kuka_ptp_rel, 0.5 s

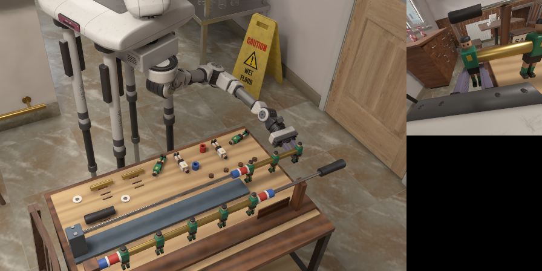R joints -96 70 97 110 83 12 28, 799 207 88, 92 -34 -19, -34 -94 1, 23. Torso joints 586. Base. Camera 1338 -1047 1371, -47 57 -68, 75 66 4

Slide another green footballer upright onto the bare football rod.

PTP_REL {A1 -0.64, A2 -1.45, A3 0.03, A4 3.43, A5 17.73, A6 1.25, A7 -16.60}
GRIP(39.0)
